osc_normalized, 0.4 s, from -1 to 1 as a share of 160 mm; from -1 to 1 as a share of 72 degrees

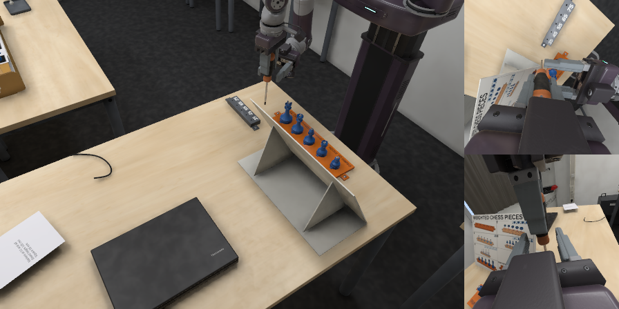R 483 11 259, 91 42 -6, 42 -91 -1, 56. L 497 16 291, -1 0 -100, -94 -34 1, 30. Base. Camera 1100 761 942, -36 -56 -75, -85 53 0

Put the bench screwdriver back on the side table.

[0.055, 0.022, 0.000, 0.000, 0.000, 0.000, -0.19, 0.000, 0.000, 0.000, 0.000, 0.000, 0.000, 0.40, 0.000, 0.000, 0.000]
